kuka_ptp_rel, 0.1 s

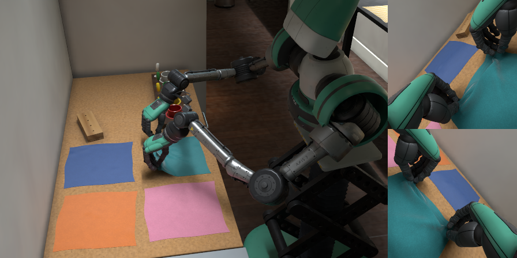R joints 40 46 -32 104 46 -68 14, 563 -210 840, 2 -1 -100, 94 35 2, 0, tips 15 43 125, 21 61 125, 4 54 125, -13 53 122, -28 55 109. L joints 57 12 -56 89 23 -76 37, 571 -46 839, 3 1 -100, -94 34 -2, 0, tips 17 -41 122, 21 -54 126, 4 -43 123, -13 -47 122, -27 -49 110. Torso joints 221. Base. Camera 603 1130 1763, -11 -82 -56, -99 14 -1

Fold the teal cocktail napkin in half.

R: PTP_REL {A1 -0.06, A2 -0.11, A3 -0.10, A4 0.02, A5 -0.19, A6 0.03, A7 0.12}
R: GRIP(22.9)
R: SET_thumb({thumb_x -0.1, thumb_y -5.6, thumb_z 0.1})
R: SET_index({index_x 1.0, index_y 5.1, index_z -0.1})
R: SET_middle({middle_x 0.0, middle_y 6.0, middle_z 0.0})
R: SET_ring({ring_x -1.0, ring_y 5.3, ring_z 1.0})
R: SET_little({little_x 0.0, little_y 5.9, little_z -0.2})
L: PTP_REL {A1 0.01, A2 -0.02, A3 0.01, A4 -0.08, A5 0.02, A6 0.04, A7 -0.03}
